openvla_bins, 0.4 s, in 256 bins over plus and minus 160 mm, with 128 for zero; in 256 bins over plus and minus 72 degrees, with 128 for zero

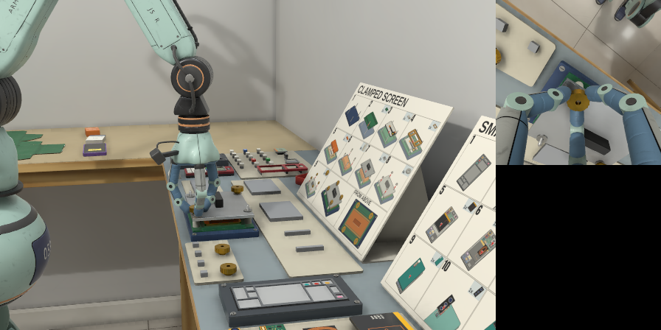R -100 81 1172, 1 97 23, -28 -22 93, 19, tips 0 -18 145, 15 9 146, -16 7 146. Base. Camera 410, -1 -97 -24

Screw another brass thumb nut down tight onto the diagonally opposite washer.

128 128 128 128 216 149 8 128 128 128 128 128 128 128 128 128 128 128 128
